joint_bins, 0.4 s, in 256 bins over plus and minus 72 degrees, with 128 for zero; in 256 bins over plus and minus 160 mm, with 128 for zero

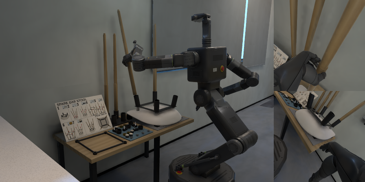R joints -49 32 9 114 75 -25 -60, 189 -301 629, 15 9 -99, 85 49 17, 96, tips 15 -12 123, 21 106 124, 4 106 125, -13 107 122, -28 104 102. L joints 85 41 -67 88 47 -64 117, 684 176 1081, 51 -63 -58, -69 -70 16, 28, tips 21 -27 124, 23 -71 126, 3 -69 125, -13 -61 121, -28 -66 109. Torso joints 265. Base. Camera -926 1567 1266, 72 -66 -21, -68 -73 0

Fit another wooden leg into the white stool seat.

128 128 128 128 128 128 128 255 128 128 128 128 128 128 128 128 128 128 128 128 128 128 128 127 133 129 136 128 126 130 35 128 128 128 128 128 128 128 128 128 128 128 128 128 128 128 128 128 128 128
